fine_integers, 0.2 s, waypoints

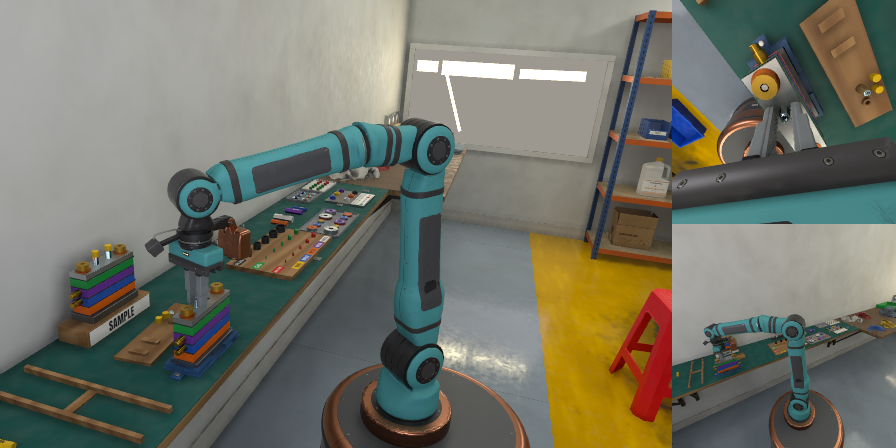R 600 246 938, 0 0 -100, 76 -64 0, 18. Base. Camera 435 1218 1442, -11 -94 -32, -99 9 6
60007,24623,93757,28479,13240,-67,1815,0,0,0

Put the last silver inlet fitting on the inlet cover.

60041,24625,94816,28406,13321,-26,1814,-8,-12,0
